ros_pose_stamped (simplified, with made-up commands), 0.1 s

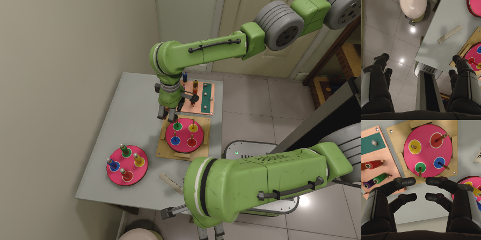R 541 17 106, 0 1 -100, 25 97 1, 17, tips 19 -16 130, 18 17 130, -18 16 130, -18 -16 130. L 426 331 164, -1 0 -100, 37 -93 0, 126, tips 18 74 147, 18 -74 147, -18 -74 147, -18 74 147. Base. Camera 468 393 696, 6 -51 -86, -99 -11 -1
right_pose: {position: {x: 0.5414, y: 0.0171, z: 0.1060}, orientation: {x: -0.126, y: -0.992, z: -0.003, w: 0.002}}
right_gripper: {position: 0.0171}
right_thumb: {thumb_x: 0.0187, thumb_y: -0.0164, thumb_z: 0.1305}
right_index: {index_x: 0.0184, index_y: 0.0166, index_z: 0.1304}
right_middle: {middle_x: -0.0184, middle_y: 0.0161, middle_z: 0.1303}
right_ring: {ring_x: -0.0184, ring_y: -0.0161, ring_z: 0.1300}
left_pose: {position: {x: 0.4260, y: 0.3310, z: 0.1642}, orientation: {x: -0.982, y: -0.187, z: 0.003, w: 0.001}}
left_gripper: {position: 0.1261}
left_thumb: {thumb_x: 0.0184, thumb_y: 0.0740, thumb_z: 0.1466}
left_index: {index_x: 0.0184, index_y: -0.0741, index_z: 0.1465}
left_middle: {middle_x: -0.0184, middle_y: -0.0741, middle_z: 0.1465}
left_ring: {ring_x: -0.0184, ring_y: 0.0741, ring_z: 0.1465}
base: {forward: 0.0000, left: 0.0000, turn_left: 0.000}

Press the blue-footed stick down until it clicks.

right_pose: {position: {x: 0.5419, y: 0.0396, z: 0.1134}, orientation: {x: -0.125, y: -0.992, z: -0.004, w: 0.002}}
right_gripper: {position: 0.0172}
right_thumb: {thumb_x: 0.0187, thumb_y: -0.0170, thumb_z: 0.1302}
right_index: {index_x: 0.0184, index_y: 0.0163, index_z: 0.1303}
right_middle: {middle_x: -0.0184, middle_y: 0.0160, middle_z: 0.1302}
right_ring: {ring_x: -0.0184, ring_y: -0.0155, ring_z: 0.1299}
left_pose: {position: {x: 0.4260, y: 0.3311, z: 0.1641}, orientation: {x: -0.982, y: -0.187, z: 0.003, w: 0.001}}
base: {forward: 0.0001, left: 0.0000, turn_left: 0.000}
